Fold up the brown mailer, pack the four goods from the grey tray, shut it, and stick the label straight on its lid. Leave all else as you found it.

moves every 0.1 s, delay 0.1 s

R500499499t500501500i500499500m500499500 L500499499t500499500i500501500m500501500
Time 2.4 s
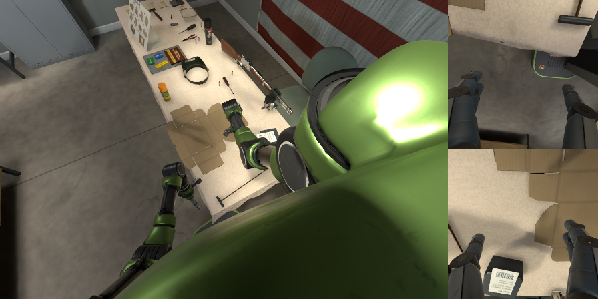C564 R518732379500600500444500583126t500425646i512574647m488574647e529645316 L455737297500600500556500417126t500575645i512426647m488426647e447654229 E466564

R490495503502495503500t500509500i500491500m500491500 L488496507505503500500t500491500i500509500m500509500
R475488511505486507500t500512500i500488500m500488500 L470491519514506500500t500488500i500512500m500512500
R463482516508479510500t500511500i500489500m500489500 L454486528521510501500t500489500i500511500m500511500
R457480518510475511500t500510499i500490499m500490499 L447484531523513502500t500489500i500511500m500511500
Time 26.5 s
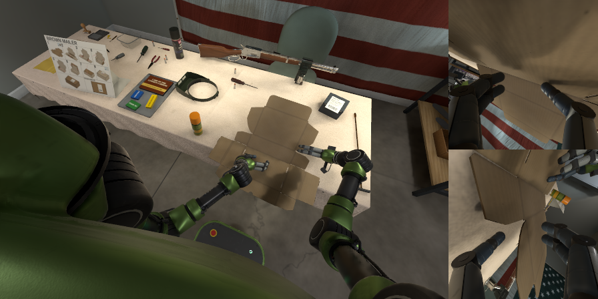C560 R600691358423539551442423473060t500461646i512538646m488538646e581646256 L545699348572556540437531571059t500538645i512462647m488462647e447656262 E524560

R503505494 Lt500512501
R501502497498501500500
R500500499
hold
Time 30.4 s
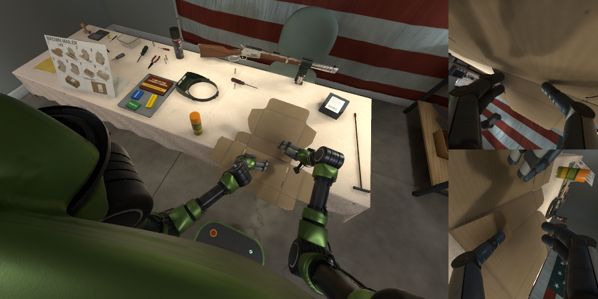C560 R574683354444551566441420511059t500461646i512538646m488538646e563654241 L546699349573556539437533570060t500539646i512462647m488462647e448656262 E524560

R523491474507503489500 L497511498495499502500
R524498481507502487500 L498508500493498502500
R523501487509501486500 L500505501491497503500
R519502490511500485500 L501505502489497505500t500514500
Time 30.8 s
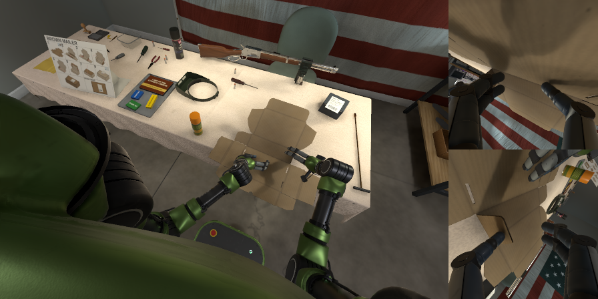C560 R581679345453552572431428507060t500460646i512538646m488538646e559656231 L546699349572557539436533569060t500539646i512462647m488462647e448656263 E524560

R513503487512499485500 L502505503487497508500
R503505475511500486500 L502506504487498510500t500514500
R493507461509501489500 L503508505486498511500
R484508448507502492500 L503509505486499512500
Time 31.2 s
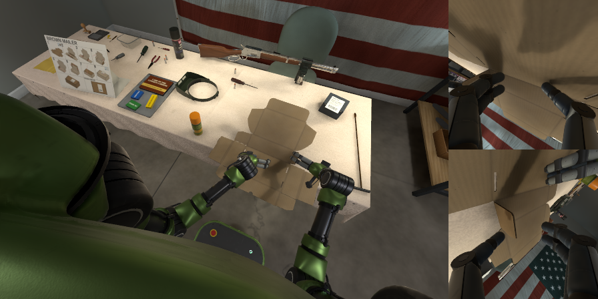C560 R587680340462550578419441498060t500460646i512538646m488538646e555656221 L547698350566567534431536563060t500539646i512462647m488462647e454656267 E524560

R477509440506502495500 L503510504485499512500
R472511436 L502510504484500512500t500515500
R467512434502501499500 L502511503484500511500
R464514434500501501500 L501511503484501510500
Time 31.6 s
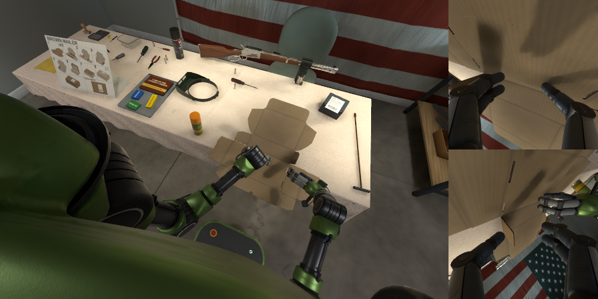C560 R580683321467547582415448496060t500460646i512538646m488538646e543653199 L548698352555580524425534557060t500538645i512462647m488462647e463656275 E524560

R461516436499501503500 L500511502485501509500
R459518440498500506500 L499511501486501508500t500516501
R458521446497499507500 L499512500488501507500
R458524454497497508500 L498512499491501505500
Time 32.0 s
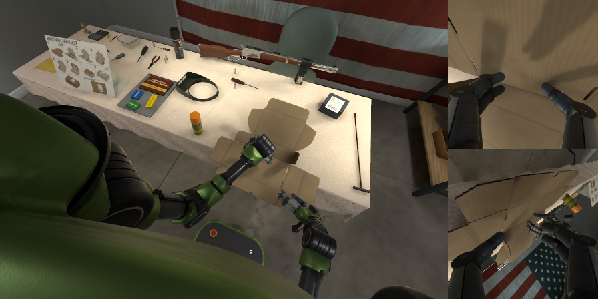C560 R567688299467546582416445497060t500460646i512538646m488538646e532641177 L549698353545589511421533552059t500538645i512462647m488462647e472654283 E524560

R460527463497496508500
R464529474499494508500
R469530485500493507500
R475531499502493505500 Lt500517501
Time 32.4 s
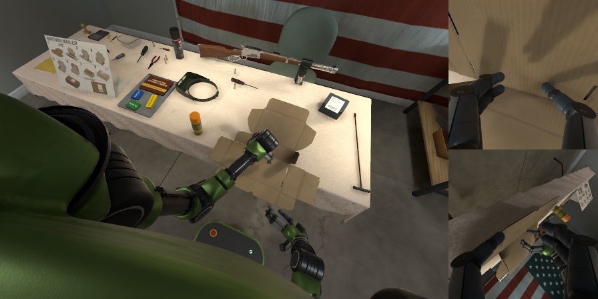C560 R553697284459545579422438496060t500460646i512538646m488538646e531632165 L549698353540591506420532551060t500538645i512462647m488462647e475652286 E524560

R481530511503493503500 L496512497498499499500
R488525522505493500500
R493519528507494498500
R500509534509496495500
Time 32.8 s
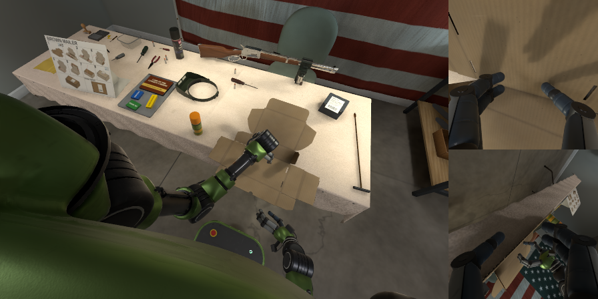C560 R546707286451540577426435487060t500460646i512538646m488538646e540636166 L549698353540591507420531551060t500539645i512462647m488462647e475652285 E524560

R504498536511497494500
R506483528512499494500
R504471516512500495500
R501461501510502497500 Lt500517501
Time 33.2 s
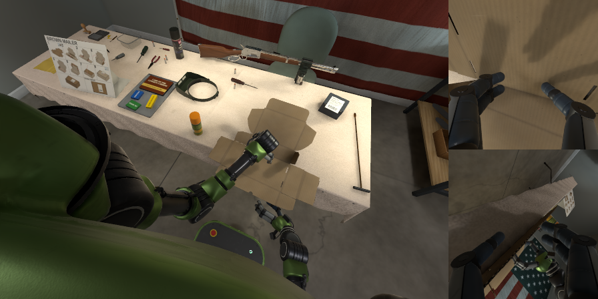C560 R547707297450533580423442476060t500460646i512538646m488538646e544641173 L549698353540591507420531551060t500539645i512462647m488462647e475652285 E524560

R500455494509502499500
R502458498507502498500t500501500
R506464510506501496500 L496513497497500498500t500518501
R510473523504500494500
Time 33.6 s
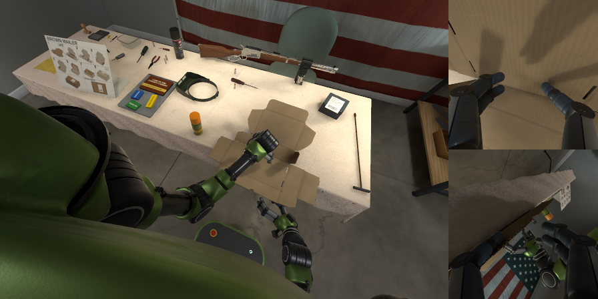C560 R547694297452526584421446471062t500458646i512538646m488538646e544638167 L549697353540591507420531551059t500538645i512462647m488462647e475652285 E524560

R514480532502500493500t500503499
R517487539500501494500 Lt500519500
R518495543498502494500t500501500
R517501541496502496500
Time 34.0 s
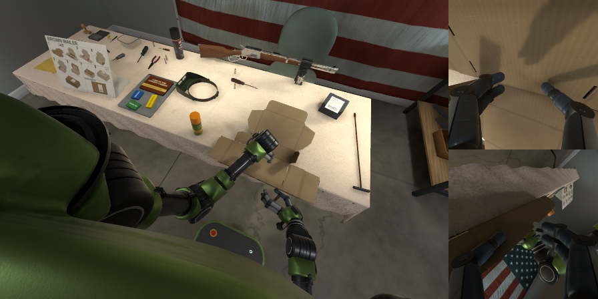C560 R552687305454527585417452471058t500462645i512538646m488538646e543641172 L549697353541591508420531552060t500539646i512462647m488462647e475653285 E524560

R515507536494502498500t500498501
R511512527491502501500t500497501
R507514518490502503500t500495501 Lt500515500
R502514509491502505500t500494501
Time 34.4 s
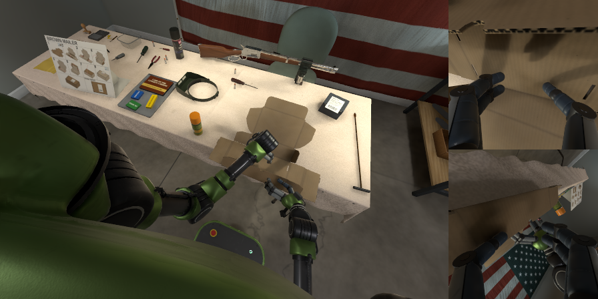C560 R557688317457533584416452476055t500465645i512538646m488538646e546647183 L549698353541591507420532551062t500541646i512462647m488462647e475653285 E524560

R499514501492502505500t500493501
Rt500493501 Lt500514500
Rt500492500
hold
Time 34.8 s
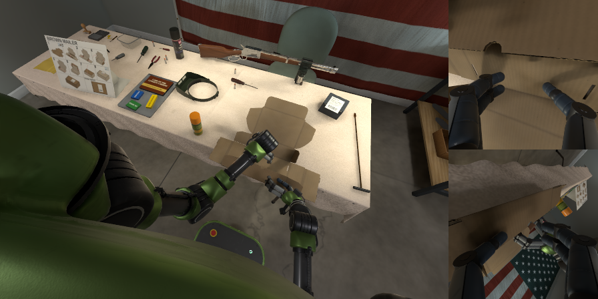C560 R558691319457538582418446482056t500465645i512538646m488538646e547649187 L549698353541591507420532551062t500541646i512462647m488462647e475653285 E524560

Rt500490500 Lt500513500
Rt500490501
Rt500489501
R501500500498499500500t500488501 Lt500513501
R504490499496498498500t500488501
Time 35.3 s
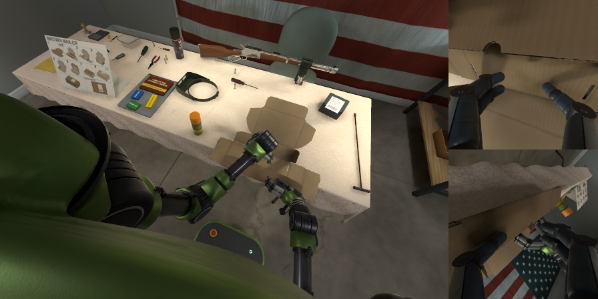C560 R557691318457538582418446482056t500464645i512538646m488538646e547649187 L549698353541591507420532551062t500540645i512462647m488462647e475653285 E524560

R504483496493497498500t500488501 Lt500512501
R500482491491496500500
R493488483488496504500
R488495475486497508500t500497500
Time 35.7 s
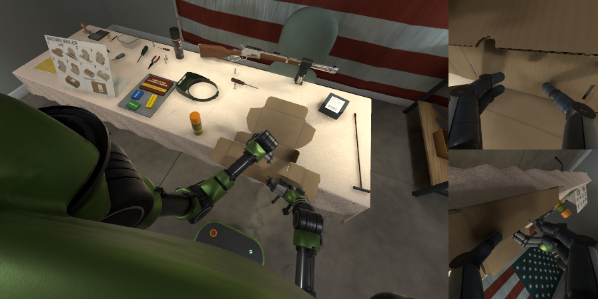C560 R558686317456544578417446483065t500456646i512538646m488538646e546649187 L549698353541591507420532551061t500540646i512462647m488462647e475653285 E524560

R491502467483499510500t500499499 L498513496497500499500
R499509462480501510500t500501499 Lt500512501
R512514461479505507500t500503499
R527517464479508502500t500506500
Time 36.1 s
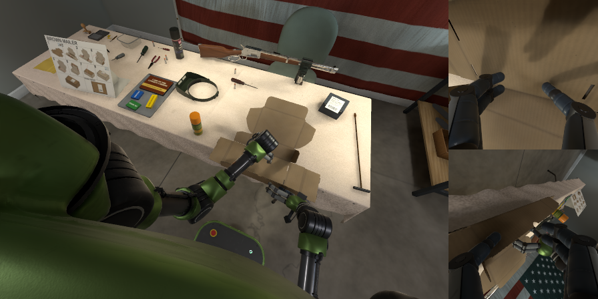C560 R556686306450552569423436493067t500454646i512538646m488538646e543648185 L549698353540591507420531552061t500540646i512462647m488462647e475653285 E524560

R539516471481509498500t500506500 L497513497t500511501
R548513480483509496500
R541506495488506497500
R526498512494499500500
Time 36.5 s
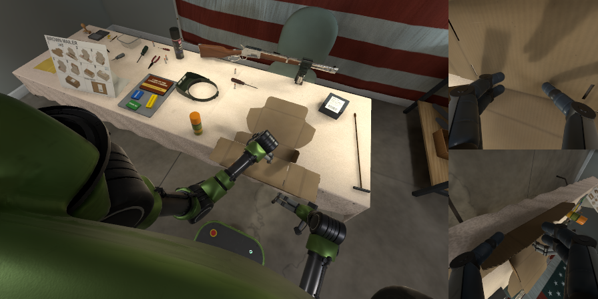C560 R567691296456566561424437514061t500460645i512538646m488538646e537648189 L549698353540591507420531552061t500540646i512462647m488462647e475653285 E524560

R511491526499492502500
R504487536502488502500
R503486541503486501500 Lt500511500
R503488543503486500500
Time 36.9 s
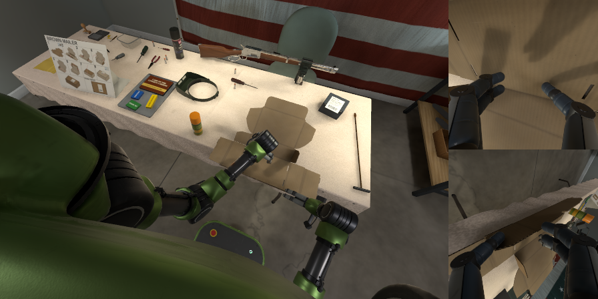C560 R574689302453568556424437512060t500460645i512538646m488538646e542653201 L548698353540591507420531552061t500539646i512462647m488462647e475653285 E524560

R497489542502484501500
R485490539501483504500
R474492532500482507500 Lt500511501
R466496523498483510500t500501500
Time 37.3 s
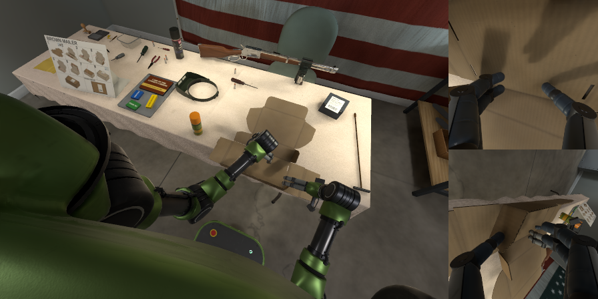C560 R573685316442566548424435497060t500460645i512538646m488538646e551656215 L548698353540591507420531551060t500539645i512462647m488462647e475653285 E524560

R464499512495485512500
R464503501492487514500
R468504493490490514500 Lt500511502
R473505487489492513500
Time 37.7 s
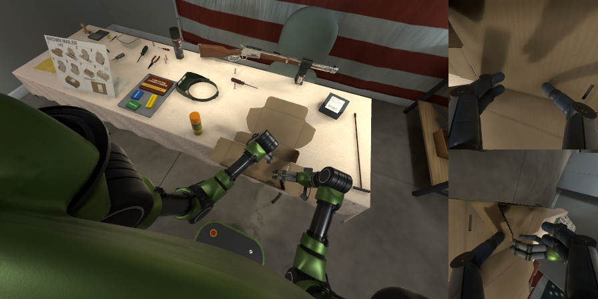C560 R561684321426559533435425487060t500461645i512538646m488538646e556656224 L548698353540591507420531551060t500539645i512462647m488462647e475653285 E524560

R481504486491494512500 L498512496
R489503489493496510500
R499501496498498507500
R510498504502500503500
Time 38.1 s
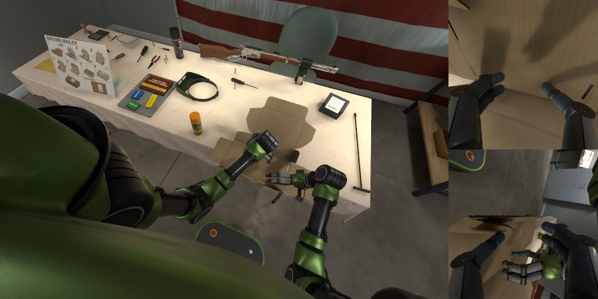C560 R553685316416550520447415491060t500461645i512538646m488538646e557656226 L548698353540591507420531551060t500539646i512462647m488462647e475653285 E524560

R522495509506503500500t500501500
R532492511509505498500
R537492507509507498500t500501501
R538495500507509500500t500500501
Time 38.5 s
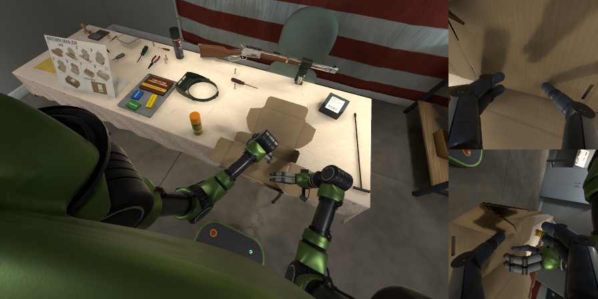C560 R559684318415547524449415488059t500461645i512538646m488538646e558656227 L548698353540591507420531551060t500539646i512462647m488462647e475653285 E524560

R535497493505511504500t500499500 Lt500511501
R531498488504511507500
R526499484504511510500
R521500481503510513500
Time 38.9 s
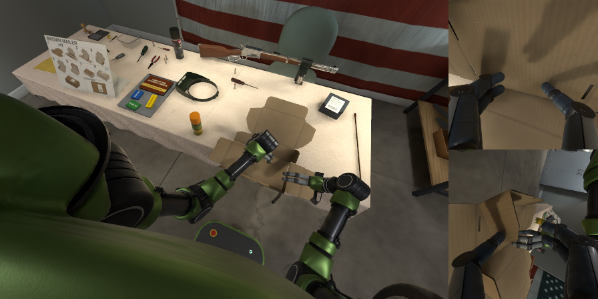C560 R572682317417542537450414487059t500461646i512538646m488538646e558656226 L548698353540591507420531551060t500539646i512462647m488462647e475653285 E524560

R517508472499512518500
R514520461494515523500
R513534455490519527500
R512547454488523529500
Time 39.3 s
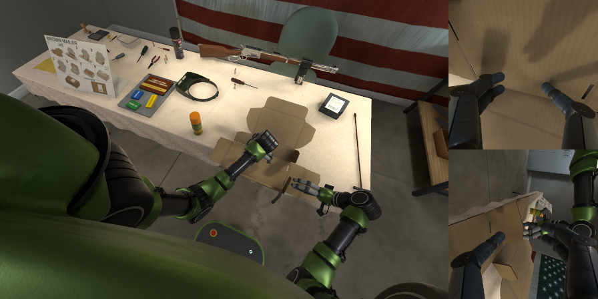C560 R579684309417526550467406493060t500461646i512538646m488538646e555656222 L548698353540591507420531551060t500539646i512462647m488462647e475653285 E524560

R512558461488526528500
R511566471488527525500
R510568483489525521500
R509564494490522516500 Lt500511500
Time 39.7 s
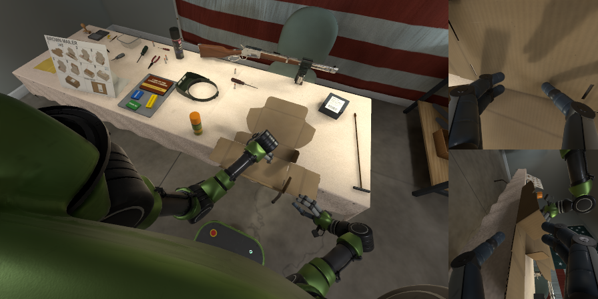C560 R583702295429507570501401511060t500461646i512538646m488538646e550656220 L548698353540591507420531551060t500539646i512462647m488462647e475653285 E524560

R508554506492516511500
R505540518495510506500
R503523526498503502500
R501507531501498499500
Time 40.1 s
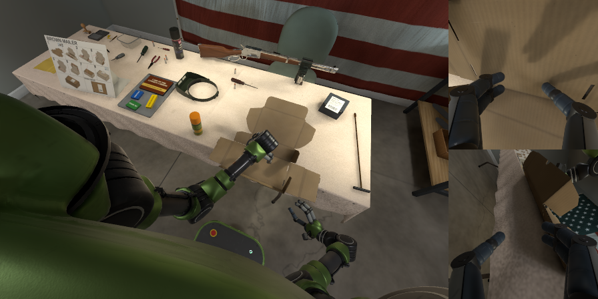C560 R587721296445504583521404518060t500461646i512538646m488538646e555656222 L548698353540591507420531551061t500540645i512462647m488462647e475653285 E524560

R499491527505495498500 Lt500510501
R495476518510494498500
R493466510513494498500 Lt500510502
R492463505513494498500
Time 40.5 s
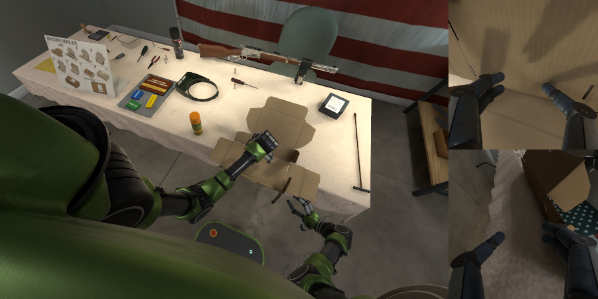C560 R586720305442500581519403514060t500461646i512538646m488538646e560656225 L548698353540591507420531551061t500540645i512462647m488462647e475653285 E524560

R492464504511494497500
R492467505507494495500
R489470508505493492500
R484472511503492489500i500505501
